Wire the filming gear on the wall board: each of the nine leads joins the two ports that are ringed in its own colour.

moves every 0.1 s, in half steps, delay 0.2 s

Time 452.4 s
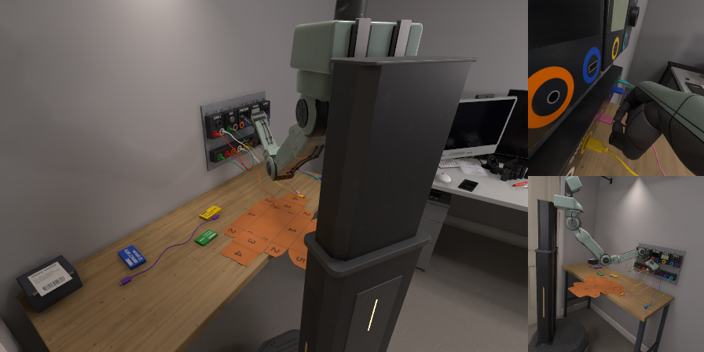C527 R493635603465590525560500580000t522542627i524571629m509551584r487548576e519612483

R548466457500492500500t500495500m500501502
R564470436500488500500t500502500i500498500
R570474426500484500500t500504500i500498500
R567474420498482499500
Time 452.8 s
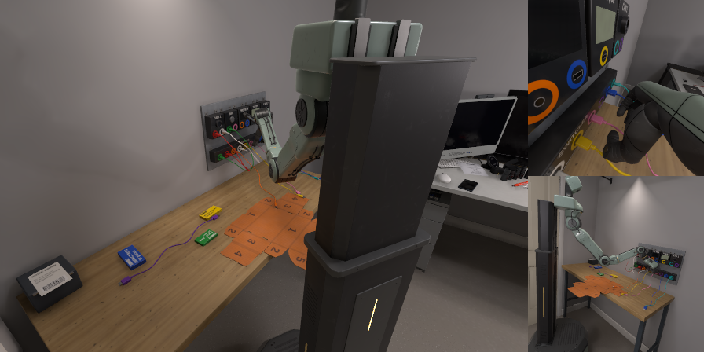C527 R501630596465590524557500582020t522528629i523582631m508553590r487548579e525618478

R550480411498478499500
R530486404498472499500
R503494399497470497500
R479500399497468497500
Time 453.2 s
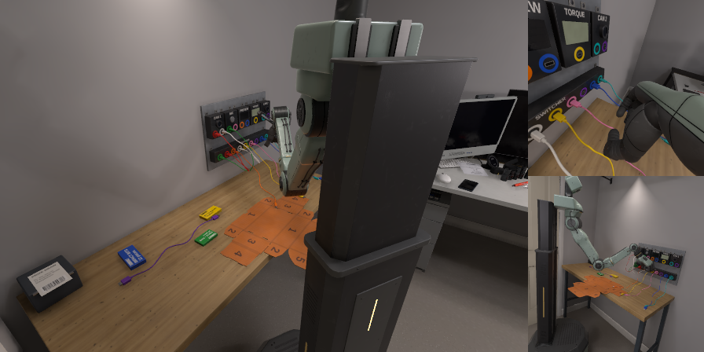C527 R514624577462591520544499590016t522531629i523581631m508553590r487548579e534627467

R466504402497466497500
R460506402497466497500
R456508404497466497500
R454510404497468497500
